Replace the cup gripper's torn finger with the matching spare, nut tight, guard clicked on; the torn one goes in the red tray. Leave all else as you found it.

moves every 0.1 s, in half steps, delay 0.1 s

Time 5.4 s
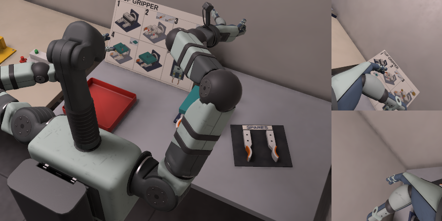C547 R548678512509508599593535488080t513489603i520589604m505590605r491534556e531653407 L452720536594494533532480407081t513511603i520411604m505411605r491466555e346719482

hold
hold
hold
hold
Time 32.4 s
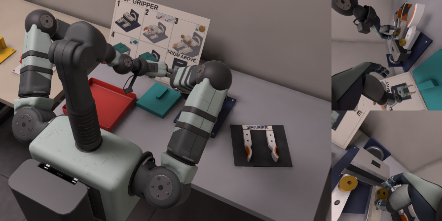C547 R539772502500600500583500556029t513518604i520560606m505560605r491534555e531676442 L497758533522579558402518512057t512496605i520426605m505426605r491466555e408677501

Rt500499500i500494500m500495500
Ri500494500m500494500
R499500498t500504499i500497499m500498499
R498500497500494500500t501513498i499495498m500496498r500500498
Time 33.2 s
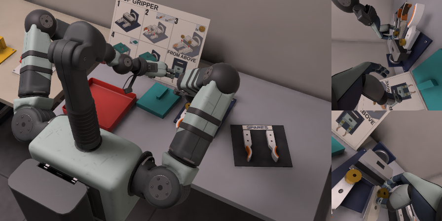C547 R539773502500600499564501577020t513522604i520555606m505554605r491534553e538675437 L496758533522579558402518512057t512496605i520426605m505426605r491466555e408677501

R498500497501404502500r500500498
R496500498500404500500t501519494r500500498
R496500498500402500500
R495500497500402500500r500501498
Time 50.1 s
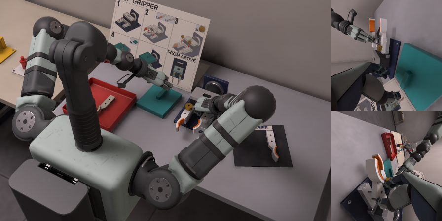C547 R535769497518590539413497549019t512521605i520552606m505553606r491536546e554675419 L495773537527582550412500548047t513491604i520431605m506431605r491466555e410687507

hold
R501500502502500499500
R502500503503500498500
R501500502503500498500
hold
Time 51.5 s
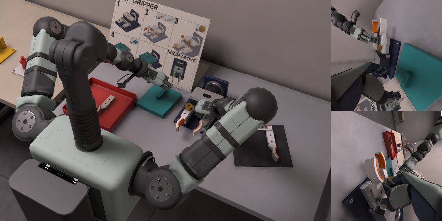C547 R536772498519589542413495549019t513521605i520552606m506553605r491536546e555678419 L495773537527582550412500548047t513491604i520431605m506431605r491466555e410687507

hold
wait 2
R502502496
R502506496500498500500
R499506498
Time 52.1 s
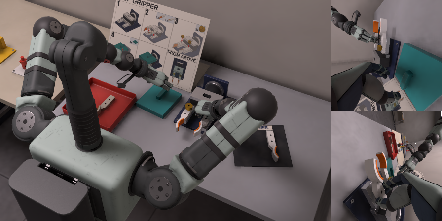C547 R536773498519589542413495549019t513521605i520552606m506553605r491536546e556678420 L495773537527582550412500548047t513491604i520431605m506431605r491466555e410687507

R493504501
R496504498
R503504495
R500506497
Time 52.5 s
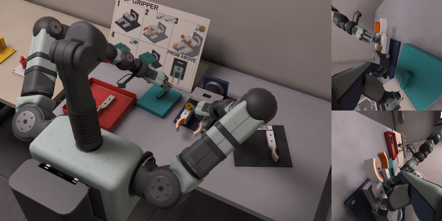C547 R536774498519589542413495548019t513521605i520552606m506553605r491536546e556679421 L495773537527582550412500548047t513491604i520431605m506431605r491466555e410687507

R494506499
R496508498t502516496
R500510497
R500508497t502518495i498491498m499492497
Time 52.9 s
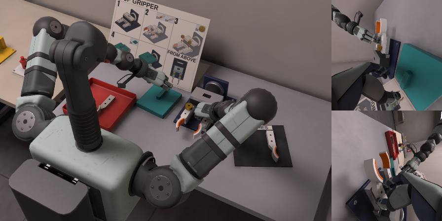C547 R536776498519589542413495548019t513521605i520552606m506553605r491536546e556680421 L495773537527582550412500548047t513491604i520431605m506431605r491466555e410687507

Rt502516496i498492498m499493497
Rt502518495i498491497m499492496
Rt503519494m499491496
R499500498t502515496i499492498m500493497
R499498498t501505499i500498499m500498499
Rt500499500i500501500m500501500
R499498498
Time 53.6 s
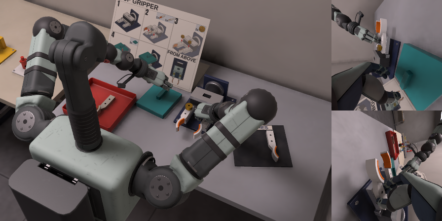C547 R536776498519589542413495548020t512520605i519553606m506554605r491536546e556681422 L495773537527582550412500548047t513491604i520431605m506431605r491466555e410687507

Rt500499500i500501500m500501500
Rt500499500i500501500m500501500
R499494498t500497500i500503500m500503500
R498482494t501494500i500507500m500507500r500499502
R497468490t501492500i500511500m500510500r500499504
R501460479t500491500i500512499m500511500r500499504
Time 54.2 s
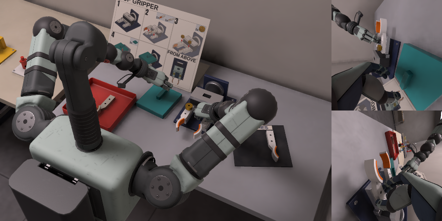C547 R536775498518589542413495548028t512516605i519557606m506558605r491536547e556679421 L495773537527582550412500548047t513491604i520431605m506431605r491466555e410687507

R508460468496498501500t500490500i500512499m500511500r500499505
R517466453481492505500t500490500i500511500m500511500r500499505
R525474442465486510500r500499504
R533490430457482514500t500497500
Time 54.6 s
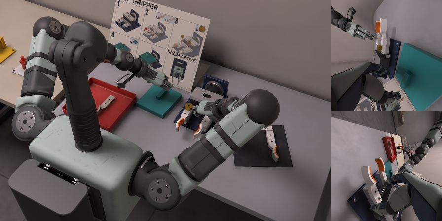C547 R537767491516591537411497546054t512505605i519572605m506571605r492534553e555673413 L495773537527582550412500548047t513491604i520431605m506431605r491466555e410687507

R535508426456480515500t500500499r500500501
R534532427460482514500t500501500
R528548436467486513500
R517548458481492508500
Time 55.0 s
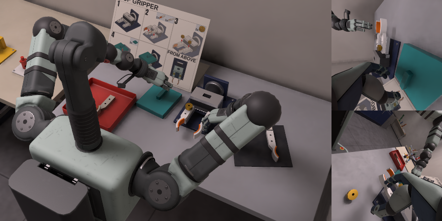C547 R544769475503600509406500534060t513503604i519575606m506575605r492534555e556674412 L495773537527582550412500548047t513491604i520431605m506431605r491466555e410687507

R507538479e514528514
R499522493
R498506497500500500500
R497498500
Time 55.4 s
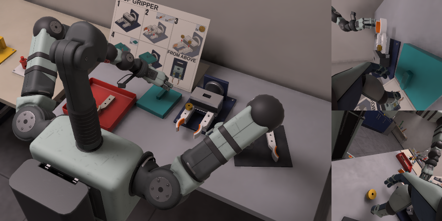C547 R547778469499600501405499531060t512503605i519575606m506575605r492534555e559679415 L495773537527582550412500548047t513491604i520431605m506431605r491466555e410687507

hold
hold
hold
R496514495t500503500i500499500m500496500
R492528493t500504500i500498500m500495500
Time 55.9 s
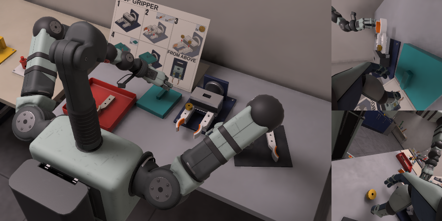C547 R547777469499600500405499531060t512503605i519575606m506575605r492534555e559679415 L495773537527582550412500548047t513491604i520431605m506431605r491466555e410687507

R491532492m500495500
R492530493t500504500i500497500m500495500
R496528495t500504500m500495500
R498526497t500504500i501498500m500495500
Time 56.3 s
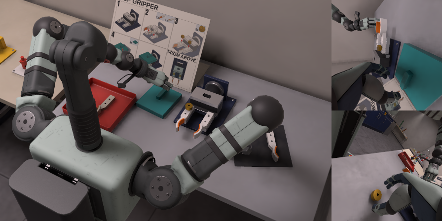C547 R545784468499600500405499531052t513507605i519573606m506570605r492534555e560682417 L495773537527582550412500548047t513491604i520431605m506431605r491466555e410687507

R499520498t500504500i501497500m500495500
R499514498t500504500m500495500
Rt500504500i500497500m500495500
Rt500504500i500496500m500495500
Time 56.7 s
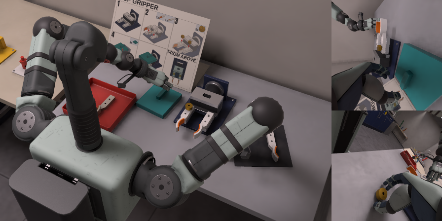C547 R545789468499600500405499531043t513511605i520570606m505564605r492534555e561685419 L495773537527582550412500548047t513491604i520431605m506431605r491466555e410687507

Rt500504500i500496500m500495500
Rt500504500i500495500m500495500
Rt500504500i500494500m500495500
Rt500505500i500494500m500495500
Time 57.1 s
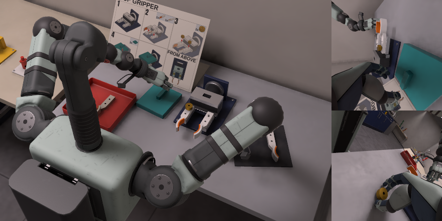C547 R545789468499600501405499531033t513516605i520566606m505557605r492534555e561685419 L495773537527582550412500548047t513491604i520431605m506431605r491466555e410687507

Rt500505500i500493500m500495500
Rt500502500i500493500m500499500
Rt500500499i500493499
Ri500493499
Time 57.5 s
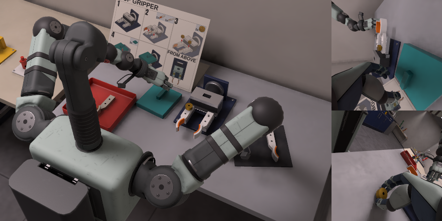C547 R545789468499600501405499531024t513519605i520557606m506554606r492534555e561685419 L495773537527582550412500548047t513491604i520431605m506431605r491466555e410687507

Rt500503499i500498499m500498499
Rt501511498i499497499m500495498r500500499
R499496498t501515498i499496499m500494498r500500497
R499480498t501516497i499494499m499493498
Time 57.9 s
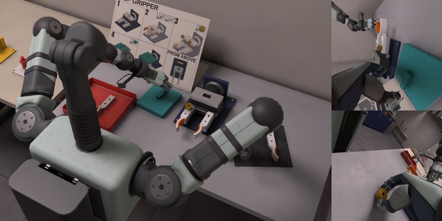C547 R545789468499600500405499531022t513519604i521554605m506554605r491534555e561685419 L495773537527582550412500548047t513491604i520431605m506431605r491466555e410687507

R497460500i499492498m499492497
R497440505r500500498
R496428514499494498500t501515496i498491497r500500498
R493426526499474498500t501516495m500492496r500500498
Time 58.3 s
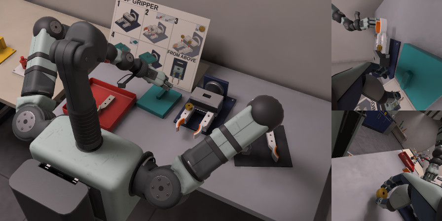C547 R545782469499600501405499531020t513521605i521554606m505553605r492534552e559681416 L495773537527582550412500548047t513491604i520431605m506431605r491466555e410687507

R491432543500450500500t502518495i498490497m500491496r500500498
R488446561502432499500t502520494m500490496r500501498
R483464572502424499500r500501498
R482480576502422499500r500501498
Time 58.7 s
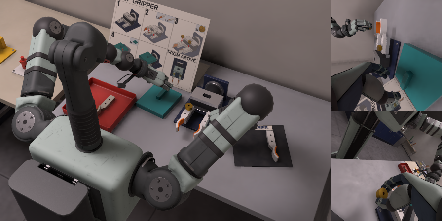C547 R544767478500600501400500498020t513521605i520554605m505553605r492534549e552677424 L495773537527582551412500548047t513491604i520431605m506431605r491466555e410687507

R482492576502422499500
R482502576502422499500
R483508572500426497500
R488514553500446497500r500501499
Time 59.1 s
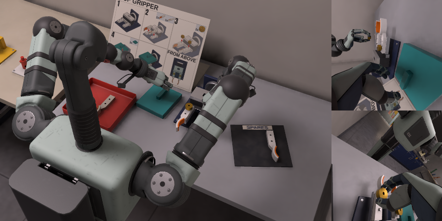C547 R540765495499600501418500443020t513521604i520554605m505553605r491535547e542690445 L495773537527582550412500548047t513491604i520431605m506431605r491466555e410687507

R491518527502472499500
R496512508500488500500
hold
hold
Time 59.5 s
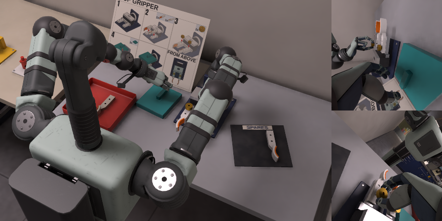C547 R538769503499600501436500423020t513521604i520554605m505553605r491536547e536703454 L495773537527582550412500548047t513491604i520431605m506431605r491466555e410687507

hold
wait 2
R501498494
hold
hold
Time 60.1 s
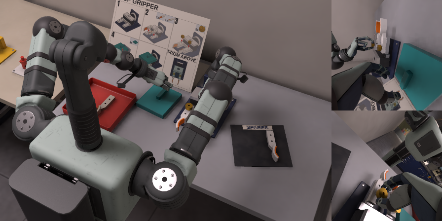C547 R538769503499600501436500423020t513521604i520554605m505553605r491536547e536704454 L495773537527582550412500548047t513491604i520431605m506431605r491466555e410687507

hold
R499502493
R498506491497500500500
R498506494
hold
